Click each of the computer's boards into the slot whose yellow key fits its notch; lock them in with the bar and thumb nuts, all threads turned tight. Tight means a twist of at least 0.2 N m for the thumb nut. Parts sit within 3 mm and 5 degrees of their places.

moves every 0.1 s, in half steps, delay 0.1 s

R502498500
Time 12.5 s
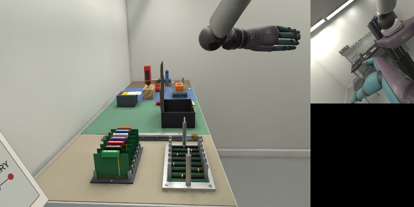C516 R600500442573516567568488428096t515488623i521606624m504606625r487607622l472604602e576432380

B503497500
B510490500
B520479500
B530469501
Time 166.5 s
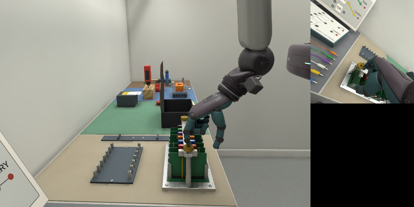C516 R530564380500600500401500515031t515516624i513582625m506543574r490541566l479539559e547425375

R477500458i503492500
R463500458i503497500
R458500476i502506501
R465500497i501510502
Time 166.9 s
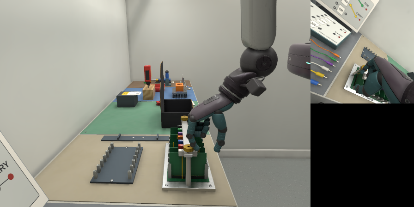C516 R526564373500600500401500514023t515517624i517567624m506543574r490541566l479539559e549425372

R476500513i500511502
R490498522i499507501
R502498528i498502500
R514498530
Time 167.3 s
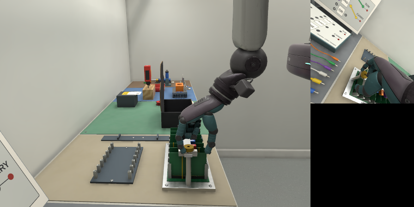C516 R523564376500600500401500513029t515517624i517578626m506543574r490541566l479539559e548425375

R525498532
R534500528i499497499
R540500518i499494499
R535500503i500492499
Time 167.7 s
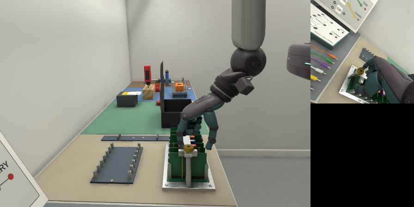C516 R527564381500600500401500514032t515516624i514583625m506543574r490541566l479539559e546425378

R527500491i501491499
R514500479i501492500
R506500470i502493500
R493500465
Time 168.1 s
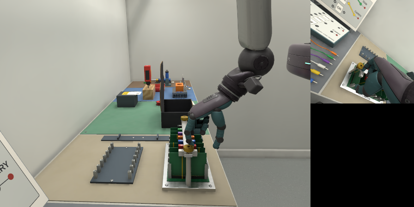C516 R530564379500600500401500514027t515516624i514573625m506543574r490541566l479539559e547425376

R478500464
R466500472i501505501
R462500483i500509502
R467500498i500513502
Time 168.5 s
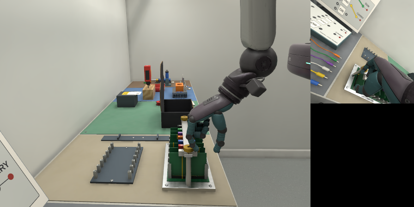C516 R527564374500600500401500513023t515517624i517566624m506543574r490541566l479539559e548425372

R476500511i499514502
R488500523i499512501
R502500528i499504500
R514498530i499498499
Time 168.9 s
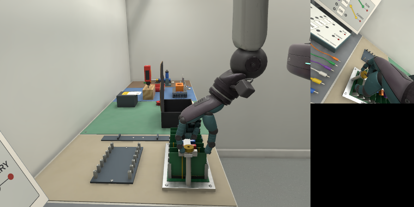C516 R523564376500600500401500513031t515517624i516581626m506543574r490541566l479539559e547425375

R524498530
R533500524i500496500
R538500519i500494500
R536500505i500492500
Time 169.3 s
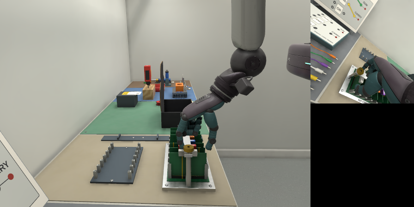C516 R526564380500600500401500513032t515516624i515584626m506543574r490541566l479539559e546425378

R527500493i501490499
R516500478i501490499
R506500470
R493500465i502495500
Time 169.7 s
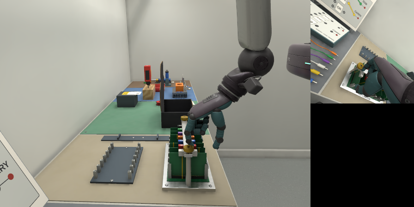C516 R530564380500600500401500514028t515516624i514575625m506543574r490541566l479539559e546426376

R478500464i502500501
R465500470i502504501
R462500481i501509502
R467500498i500512502
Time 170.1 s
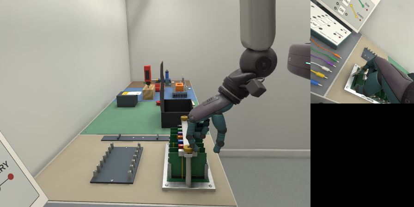C516 R527564374500600500401500513023t515517624i517566624m506543574r490541566l479539559e548425373

R478500511i499514502
R490500522i498511500
R502500528i498504500
R515500532i499498499
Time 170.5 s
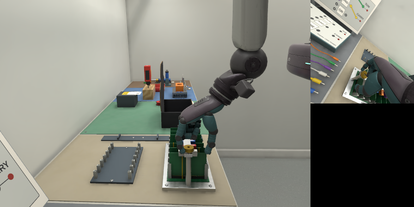C516 R523564376500600500401500513031t515517624i515581626m506543574r490541566l479539559e547425375

R524498530
R533498524i500496500
R540500516i500494500
R536500505i500492500
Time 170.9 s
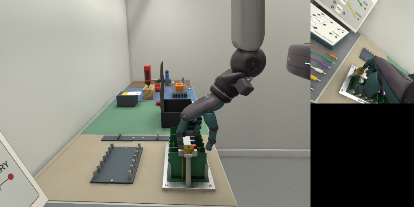C516 R527564381500600500401500514032t515516624i514584625m506543574r490541566l479539559e546425379

R527500493i501490500
R514500479i502491499
R506500470i502492499
R493500465
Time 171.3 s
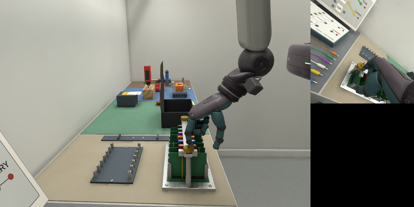C516 R530564380500600500401500514028t515516624i514575625m506543574r490541566l479539559e546426376

R478500464i502500501
R466500472i501504501
R462500481i500509502
R467500498i499512502
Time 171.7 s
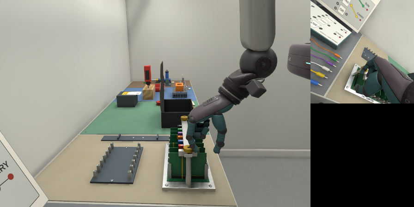C516 R527564374500600500401500513023t515517624i517566624m506543574r490541566l479539559e548425373

R476500511i499514502
R488500523i499512501
R497498527i499508500
R496498523i499499499
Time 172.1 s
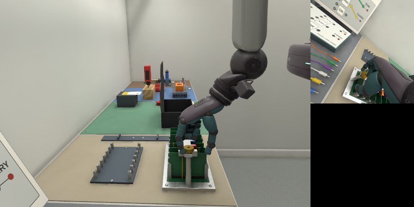C516 R523564376500600500401500513031t515517624i516582626m506543574r490541566l479539559e547425376

R491498514i500496499
R489498506i500496500
hold
hold
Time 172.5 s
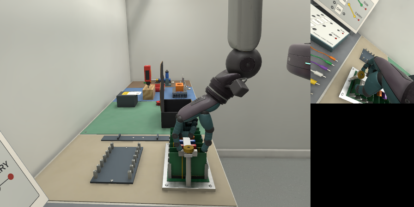C516 R521564378500600500401500513029t515516624i515578625m506543574r490541566l479539559e547425377

hold
R508500500
R515500501
R526500509
R532498518
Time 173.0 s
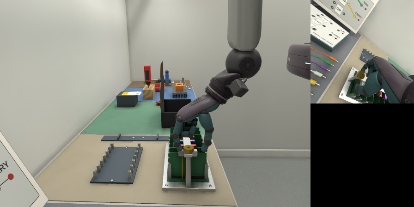C516 R522564378500600500401500513029t515516624i515578626m506543574r490541566l479539559e547425377

R539498521
R542500516i500496499
R536500505i500492499
R527500493i501490499
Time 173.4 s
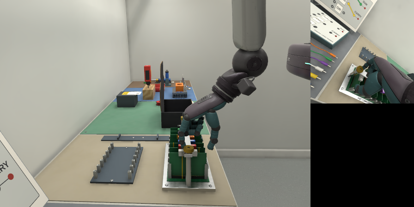C516 R527564381500600500401500514032t515516624i514584625m506543574r490541566l479539559e546426379

R514500479i501491500
R506500470i502492500
R491500465
R476500464
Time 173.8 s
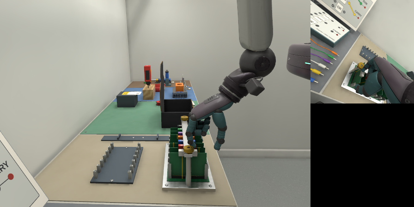C516 R530564378500600500401500514025t515516624i515569624m506543574r490541566l479539559e546426376

R466500472i501504501
R462500483i501509502
R467500498i500512502
R476500513i499513501
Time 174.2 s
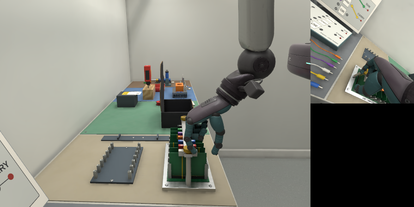C516 R525564373500600500401500513024t515517624i517569625m506543574r490541566l479539559e547425373

R489500525i499510500
R502498528i499503500
R514498530i499499500
R524498530i499497500
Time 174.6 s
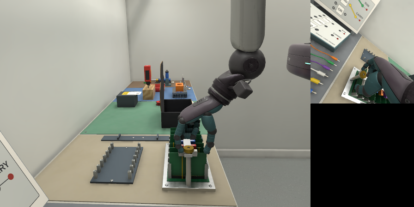C516 R523564377500600500401500513030t515517624i516580626m506543574r490541566l479539559e546425377

R533500524
R540500518i500494499
R536500505i500492499
R529500494i501491499
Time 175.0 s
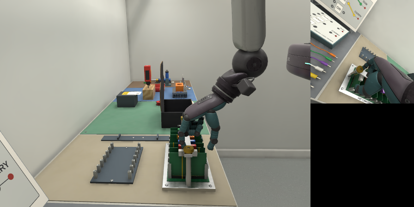C516 R527564381500600500401500514031t515516624i514582625m506543574r490541566l479539559e545426379

R523500493i501492500
R522500500
R517498505i502496500
Ri501501500
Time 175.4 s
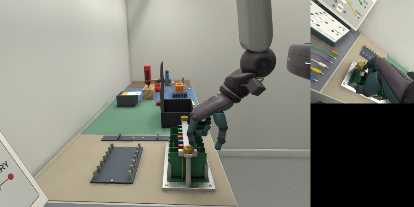C516 R532565380500600500401500513027t515516624i515573625m506543574r490541566l479539559e545427379

Ri500503500
Ri499504500
hold
hold
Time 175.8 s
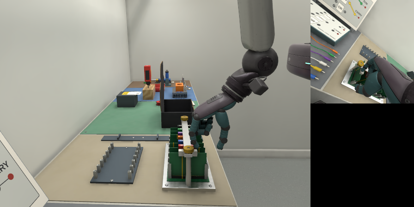C516 R532564381500600500401500513028t515517624i515577625m506543574r490541566l479539559e545427379

R498500498
R493500497
R491500494
R492498491
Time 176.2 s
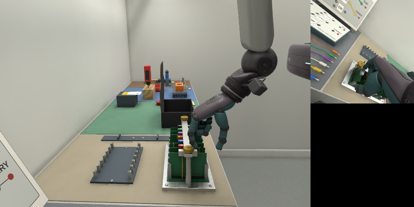C516 R531565380500600500401500513028t515517624i515576625m506543574r490541566l479539559e545427378

R494498489
R493498485i501502501
R494500483
R494500481i502505501
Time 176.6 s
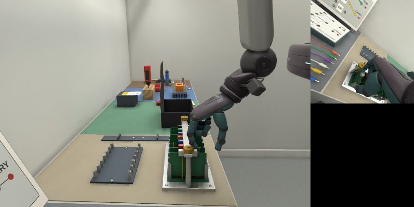C516 R530564379500600500401500514026t515517624i514572625m506543574r490541566l479539559e546426377

R492500481i502507501
R490500482i502509501
R487500486i501512501
R485502489i501514501
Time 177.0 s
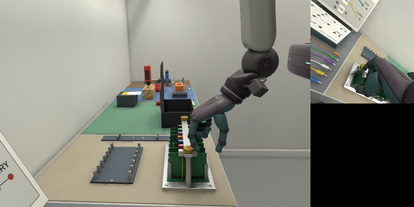C516 R530564376500600500401500514025t515517624i516570625m506543574r490541566l479539559e547426375

R482502491i500515501
R480500492i500517501
R478500494i499518501
R479500498i499520501
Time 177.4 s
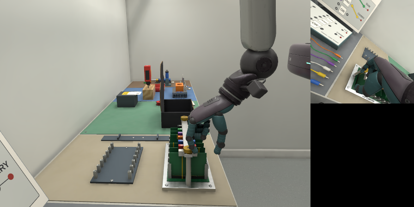C516 R528564374500600500401500513025t515517624i517570625m506543574r490541566l479539559e547425374

R478500500i498521501
R480500504i498522500
Ri498507499
Ri500491500
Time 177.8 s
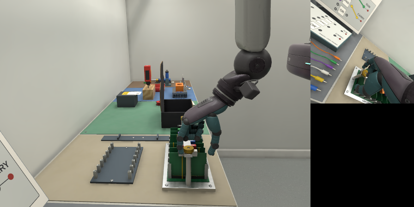C516 R524565374500600500401500513036t515517624i515592625m506543574r490541566l479539559e547425374

Ri500487500
Ri500489500
hold
Ri500496500
R498500500
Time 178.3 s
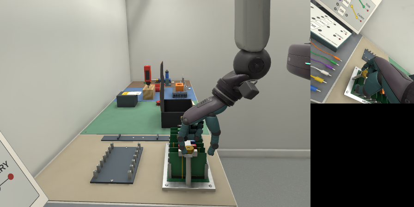C516 R524564374500600500401500513030t515517624i515579626m506543574r490541566l479539559e547425374

R490500500i500496500
R483500507500488500500
R481498518500474500500
R483498526500464500500i500501500
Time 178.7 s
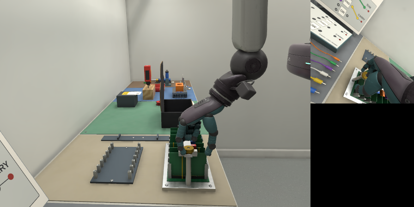C516 R522565375500600500400500505028t515517624i515576626m506543574r490541566l479539559e546425377

R484498530500458500500t500503500i500496500
R488498523498458500500t500504500i500495500
R495498513498456502500t500505500
R501500506498458502500t500502500i500497500
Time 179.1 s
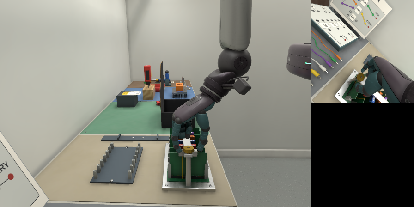C516 R519564378500600500402500483022t515520624i515572626m506543574r490541566l479539559e545425389

R504500501500458500500t500506499i501492498m500500499r500500498l500501499
R502500502500458500500t500501500i500500499m500500501r500499500l500501500
R502500500500456500500i500502500m500500501l500500501
R502500502498456500500r500500501
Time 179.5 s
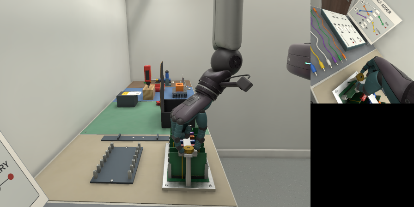C516 R519565378500600500411500455019t515523624i515571625m506543574r490540566l479539560e544425398

R502500502500456500500
R502498502500458500500
R502498502500458500500
R502498502498470500500
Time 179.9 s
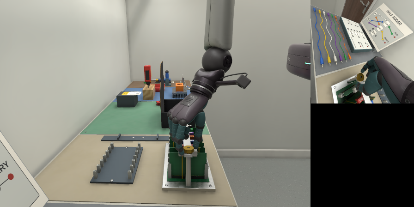C516 R519565378500600500425500434020t515522624i515571625m506543574r490540566l479539560e545426407

R502498502498482500500
R502498502
hold
hold
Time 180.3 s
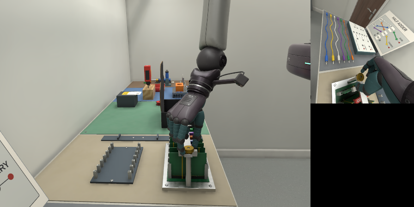C516 R519565378500600500428500430020t515522624i515571625m506543574r490540566l479539560e546426411

Rt500502500i500498500
Rt500506499i500496499m500500499l500500499
R502498500t500502500i500499500m499500500
Rt500506499i500495499m500500499r500500499
Rt500500501i500500501m500500501r499500500
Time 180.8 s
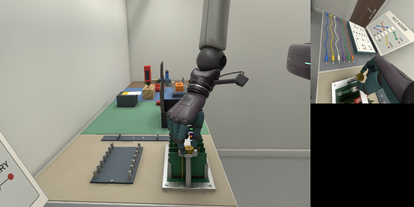C516 R519565378500600500428500431013t515527624i516567625m506543574r490540566l478539559e546426411

Rt500503501i500497501
Rt500503501m500500501r500500501l500500501
Rt500505500i500495500
Rt500501500i500494500
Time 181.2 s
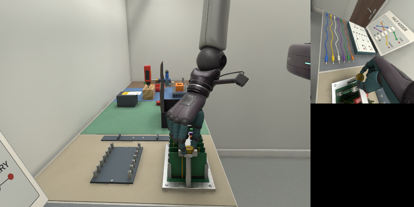C516 R519565378500600500428500431010t515529625i515564626m506543575r490540566l478539560e546426411

R500500500t500505499i500496499
Rt501516495i502485495m500500498r500500498l501500498
Rt502527490i504476490m500500497r500500497
R502498502500502500500t503532487i505472488m500500497r500500497l501501497
R502498500500512500500m500500497r500500497
R502498500500524500500m500500497r500500497l501500497
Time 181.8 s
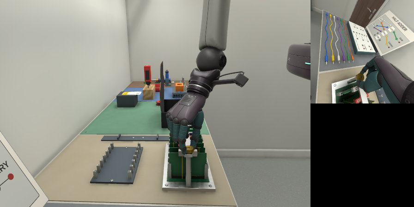C516 R519565378500600500426500433008t515530625i515563625m506543571r490540563l479540557e546426410

R502498500500536500500m500500497r500500497l500500498
R502498500500540500500m500500497r500500497l500500498
R500498502500542500500m500500497r500500497l500500498
R500498502500542500500
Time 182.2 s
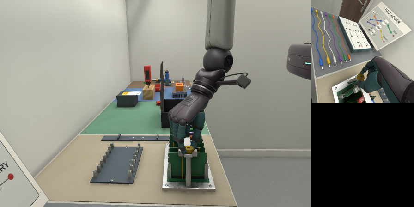C516 R520565378500600499412500452008t511531624i515563625m507544567r490540559l479540554e545426402

R501498504502542502500t508530488m500500497r500501498l500501498
R501498504502542502500
R501498504502532502500t510531487m500501497r500501498
hold
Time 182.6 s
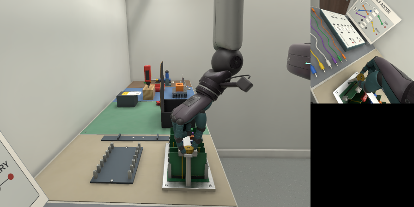C516 R519565378500600500404500471008t510531624i515563625m507544564r490541557l479541552e544426393

R501498504500508500500t511531487r499501499l500501499
hold
hold
R501498504500510500500i505474488r500502499
